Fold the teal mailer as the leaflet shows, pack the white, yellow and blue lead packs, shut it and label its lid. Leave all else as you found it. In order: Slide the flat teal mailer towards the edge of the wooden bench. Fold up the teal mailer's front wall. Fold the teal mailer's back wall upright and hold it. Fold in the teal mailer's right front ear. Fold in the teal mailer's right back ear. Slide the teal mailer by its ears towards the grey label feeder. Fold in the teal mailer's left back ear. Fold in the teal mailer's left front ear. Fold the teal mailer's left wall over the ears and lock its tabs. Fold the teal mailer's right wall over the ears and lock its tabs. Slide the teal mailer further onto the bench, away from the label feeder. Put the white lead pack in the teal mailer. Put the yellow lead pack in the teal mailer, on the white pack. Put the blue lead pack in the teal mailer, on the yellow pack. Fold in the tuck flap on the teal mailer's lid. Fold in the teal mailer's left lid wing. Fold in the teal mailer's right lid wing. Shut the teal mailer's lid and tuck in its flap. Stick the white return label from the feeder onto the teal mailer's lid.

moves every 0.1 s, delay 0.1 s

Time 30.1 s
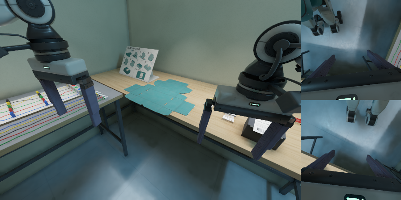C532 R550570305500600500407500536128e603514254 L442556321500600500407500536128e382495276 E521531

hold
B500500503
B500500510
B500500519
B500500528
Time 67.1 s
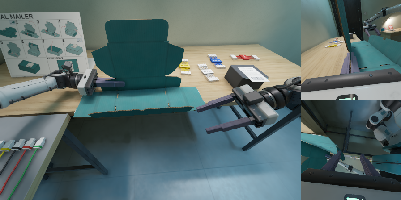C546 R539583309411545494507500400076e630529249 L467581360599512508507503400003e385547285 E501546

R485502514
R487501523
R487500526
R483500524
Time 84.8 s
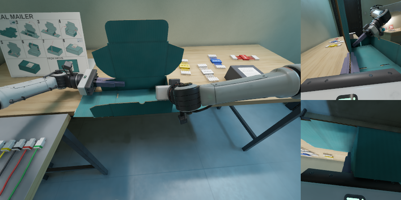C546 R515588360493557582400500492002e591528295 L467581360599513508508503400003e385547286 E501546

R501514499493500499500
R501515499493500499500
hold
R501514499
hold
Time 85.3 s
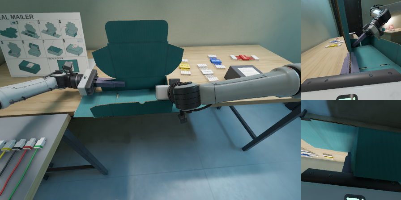C546 R515588360493558581400500492002e591528295 L467581360599513508508503400003e385548286 E501546

R504514499 L503501500
R510514500 L509501501
R519513501 L519501502
R529513501 L528501503
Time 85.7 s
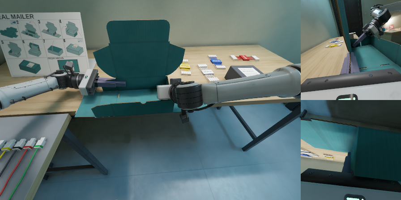C546 R517588360493559581400500492002e592528294 L469581360599513509508503400003e385548286 E501546

R534513501 L533502503
R536513501 L535502503e514500511
R536513501 L535502503e516499513
R534513500 L534502502
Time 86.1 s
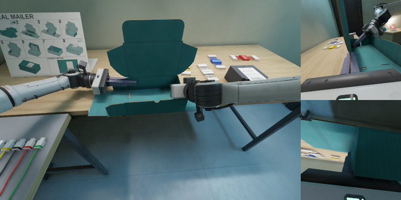C546 R530588362493559581400500491002e603528288 L482581362599513509508503400003e389548289 E501546

R529513500 L529502502
R523513500 L522502502
R515513499 L514502501
L508502500
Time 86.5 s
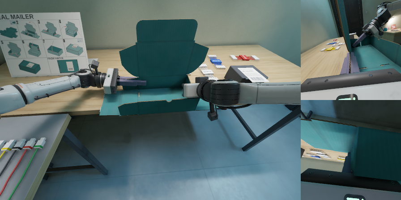C546 R540588362493559581400500491002e611528280 L492581362599513509508503400003e394549293 E501546

R505513498
hold
R504513498495501500500
hold
hold
L501501501500500500500
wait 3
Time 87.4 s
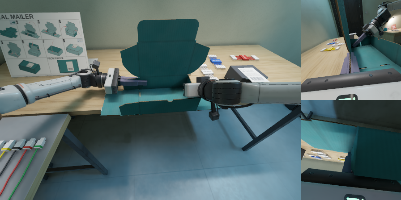C546 R541589362493559580400500492002e612528280 L493581362599512509508503400003e395549293 E501546

L500501501
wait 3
L500501501500500500540
L500501501500500500540
L500501501500500500540
L500501501500500500540
L500501501500500500540
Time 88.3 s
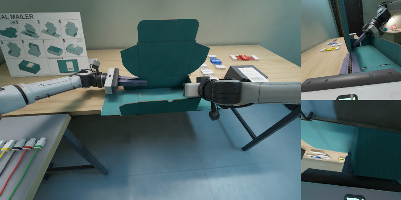C546 R541589362493560580400500492002e612528280 L493581362599512509509503400017e395549293 E501546

L501501501500500500522
hold
hold
hold
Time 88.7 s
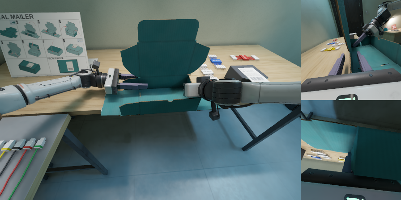C546 R541589362493560580400500492002e612528280 L493581362599512509509503400050e395549293 E501546

hold
L495501500499501502500
L475503498498501508500
L457505496497500514500
L455505490496499515500
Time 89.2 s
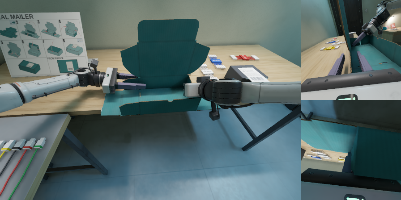C546 R541589362493560580400500491002e612527279 L488581362598518508508503400050e392546292 E501546

L465505483497500512500
L484504474498500506500e477485480
L503503468e481491482
L518501470
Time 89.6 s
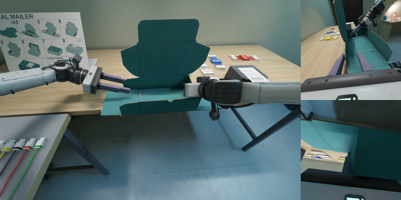C546 R541588362493560580400500492002e612527279 L473583354594534508509500400050e381537284 E501546

L527501477
L532500487
L532500496
L527501505
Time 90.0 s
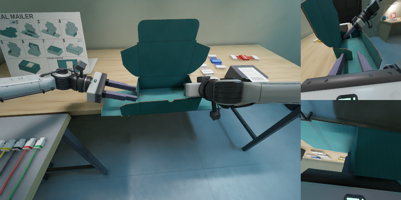C546 R541589362493560580400500491002e612527279 L483583344594534509509500400050e379536281 E501546

L515501508
L487501497
L462501482e475495474
L451501475
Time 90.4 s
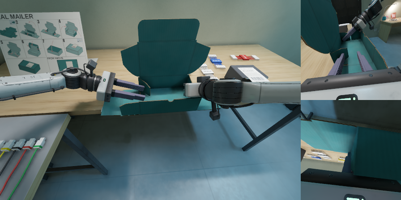C546 R541589362493560580400500492002e611527279 L488583344594534508508500400050e380536283 E501546

L454500472
L458501469
L465501467
L484501463
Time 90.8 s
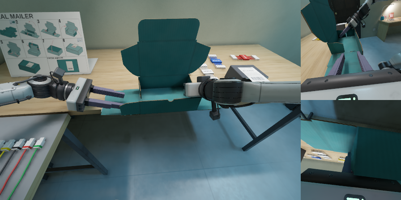C546 R541588362493560580400500492002e612527279 L468583332594534509509500400050e368535266 E501546

L505501464
L525501481e499497500
L534501502
L525500521
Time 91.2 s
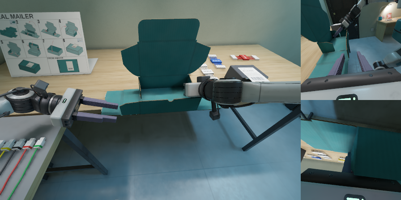C546 R541589362493560580400500492002e612527280 L468583319594534509509500400050e363535256 E501546

L512501533
L507501538
L510501537
L518500533
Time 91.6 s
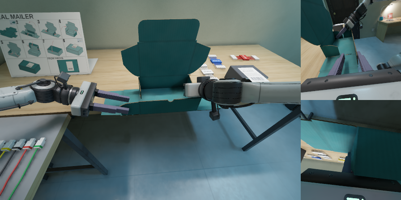C546 R541589362494560579400500492002e612527279 L476583330594534507508500400050e370535269 E501546

L525500527
L529501518e519498523
L528502510
L525501506
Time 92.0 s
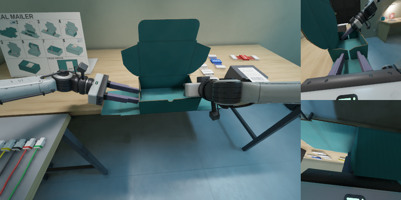C546 R541589362494560579400500492002e612527279 L486583341594534507508500400050e379536281 E501546

L520501504500500500540
L511501502500500500540
L503502501500500500540
L500501500500500500540
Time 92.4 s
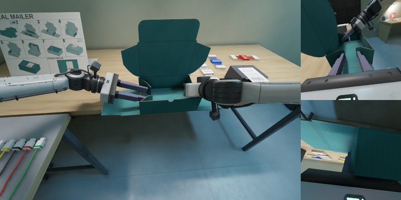C546 R541589362493560580400500492002e612527279 L494583343594534507508500400050e383536285 E501546

L500501501500500500540
L500501501500499500537
hold
hold
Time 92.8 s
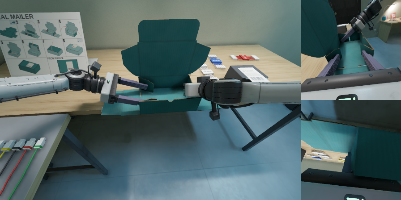C546 R541589362494560579400500492002e612527279 L494583343594534508508500400090e383536285 E501546

hold
hold
hold
hold
L500501500500501501490
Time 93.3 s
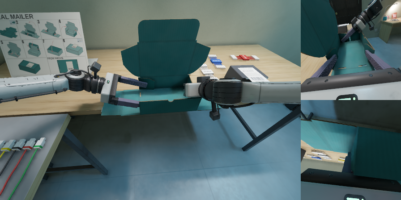C546 R541589362493560579400500492002e612527279 L494583343594534509509500400115e383536285 E501546

L500501500500501501490
L500501500500501500490
L500501501500501500460
L500501501500500500460
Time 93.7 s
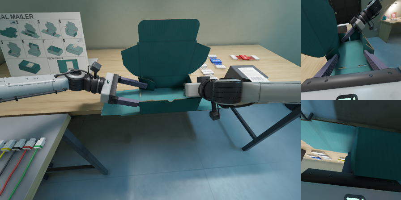C546 R541589362493561579400500492002e612527279 L494583343594534508508500400095e383536285 E501546

L501501501500500500490
L501500501500500500491
hold
L500501501
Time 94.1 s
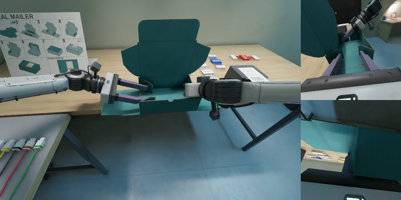C546 R541589362493561579400500492002e612527279 L494583343594534508508500400074e383536285 E501546

hold
hold
hold
L495500500
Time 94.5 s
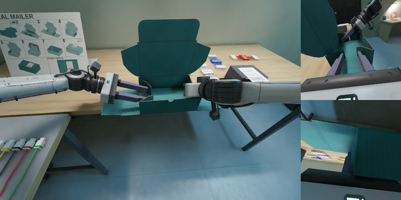C546 R541589362494561579400500492002e612527279 L494583343594534508508500400056e383536285 E501546

L475498496500499502500
L456497491501498504500
L450499484501497506500
L452502477501496507500e471485458
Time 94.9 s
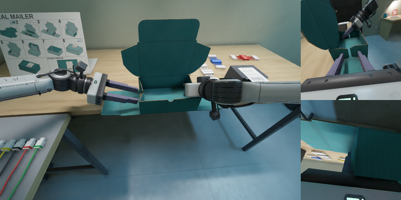C546 R541589362494560579400500492002e612527279 L480582340592538511511502401056e376534279 E501546

L454504472501496509500
L455506469501496511500
L455507468501496511500
L456507469500497511500
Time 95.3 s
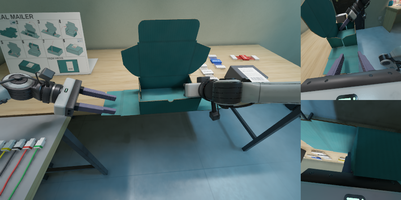C546 R541589362494561579400500492002e612527279 L460584327585550518517507402056e364529258 E501546

L458509470500497511500
L463514474500497509500
L480527485500498506500
L498536496
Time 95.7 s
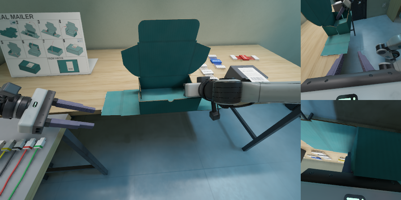C546 R541589362494560579400500492002e612527280 L443589316576560524522511403056e358535235 E501546

L514528501500502501500
L524512503502503501500
L527499504505503502500
L524490505508503503500
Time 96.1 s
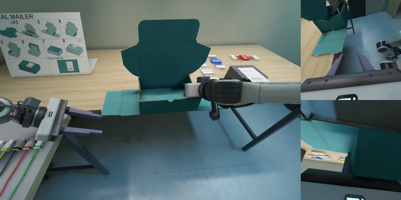C546 R541589362494560579400500492002e612527279 L450598316575561523519513403056e359534240 E501546

L519481506512504504500
L514475508515506505500
L510476508516506506500
L508481508515506508500
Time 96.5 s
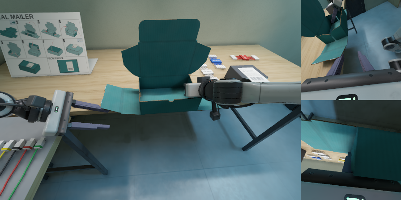C546 R541589362494561579400500492002e612527279 L457589318573561530510533406056e359532243 E501546

L507485508514506509500
L506487508514506510500
L506488508514505510500
L506488509514505510500
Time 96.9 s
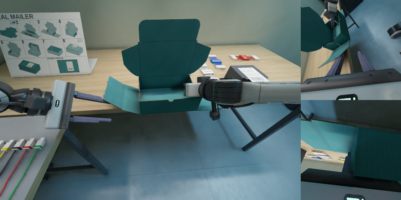C546 R541589362494560580400500492002e612527279 L460582321567564538496554416056e360530245 E501546

L506488509514506510500
L506489509513506511500
L506491509512506512500
L506492510511507512500
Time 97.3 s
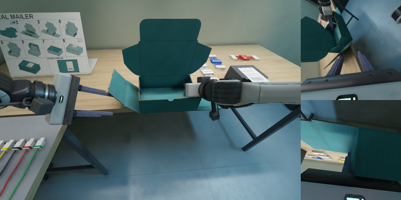C546 R542589362494560579400499493002e612528279 L462577325560566546479568430056e361527249 E501546

L507493510510508512500
L506493510510507513500
L506493510511507513500
L507493510511507513500
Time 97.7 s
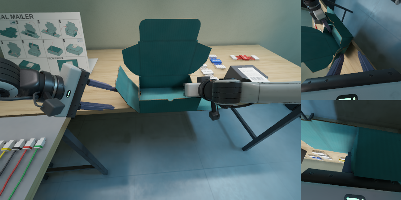C546 R541589362494560580400500493002e611527280 L465573329553569550459572445056e364522257 E501546

L506493510510507513500
L507492510510507513500
L507493511510506513500
L508493511509506514500
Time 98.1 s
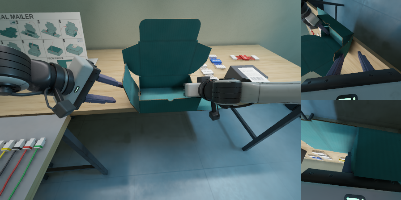C546 R542589362494560580400500493002e612528280 L468570332545570556439570462056e369516264 E501546

L508494512508506515500
L508494513507506515500
L509494513507505515500
L509494512507505516500
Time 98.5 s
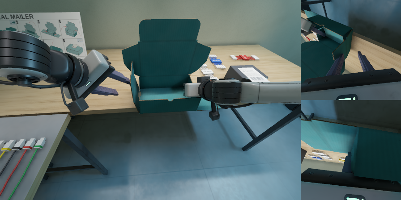C546 R542589362495560580400500493002e611527280 L471567337534572561422557476056e377509272 E501546

L510494513508506516500
L511494514508505515500
L514497515506503516500
L516499517506502517500
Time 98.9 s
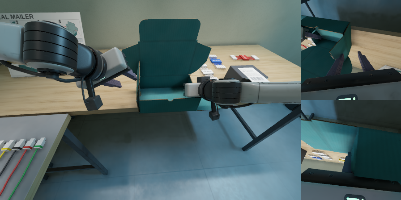C546 R542589362495560580400500493002e611527280 L476564343522571567409539489055e388501280 E501546

L518501518506502517500e547481519
L518503518506501517500
L519508518506499517500
L517515518507498515500
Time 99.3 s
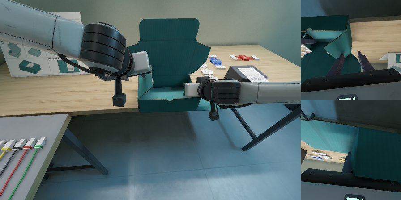C546 R542589362495560580400500494002e611528280 L483564349505568573401514493055e408493288 E501546

L512521516507498511500
L507526513506499507500
L503527510506499503500
R500510498497499500500 L500528506504500501500
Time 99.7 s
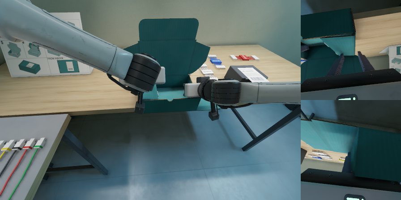C546 R541589362495560580400500493002e611528280 L488572355494560580400500492056e426495295 E501546

L498526505502500500500
L496523504501499500484
L495518502
L493514500499500501468
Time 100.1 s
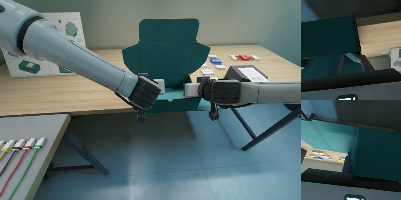C546 R541589362495560580400500493002e611527280 L488580357493555583400501492056e430501299 E501546

L491511499
L491508499
L491505499
L492503500
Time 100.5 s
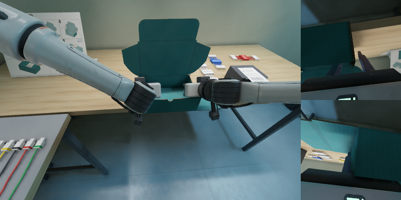C546 R541589362495560580400500493002e611527280 L486583357494556583400500492048e429503299 E501546

L493501501
L493501501500498500475
hold
hold
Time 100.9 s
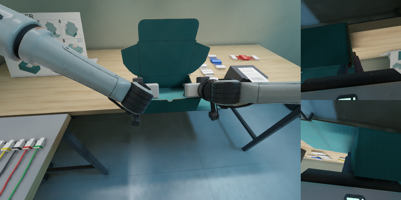C546 R541589362494560580400500492002e611528280 L484584356494556583400501493015e427503299 E501546

hold
L498500502
L499498502500499501500
L499497502
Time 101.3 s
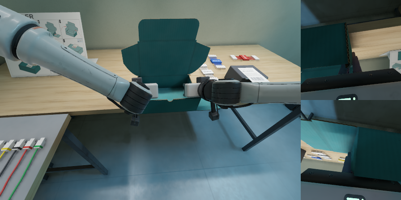C546 R541589362494560580400500493002e611528280 L484583356494556583400500493010e427502299 E501546

hold
hold
hold
R503510499497500499507 L500505501500499499507
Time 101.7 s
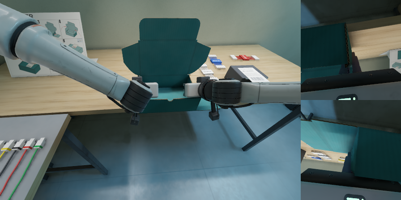C546 R541589362493560580400499492002e611528280 L484583357494556582400499493009e427502298 E501546

L500511502
R502510499497500499500 L500515502
L499518502500498501500
R502510498 L499522503500499501500
